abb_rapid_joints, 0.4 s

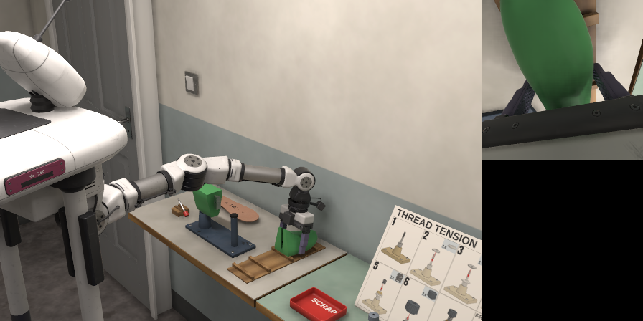R joints 5 93 112 43 67 87 -27, 830 -276 29, -18 6 -98, -29 -96 0, 86. Torso joints 666. Base. Camera -613 -1112 991, 75 54 -37, 58 -82 -1
MoveAbsJ [4.5,93.2,111.8,43.2,66.5,87.3,-27.2], vmax, fine, tool0;
g_MoveTo 86.2;
Set_torso [666.1];
Set_base [0.0,0.0,0.0];

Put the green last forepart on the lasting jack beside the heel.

MoveAbsJ [0.6,96.3,112.1,53.0,68.1,83.0,-33.5], vmax, fine, tool0;
g_MoveTo 59.9;
Set_base [0.1,0.0,0.0];
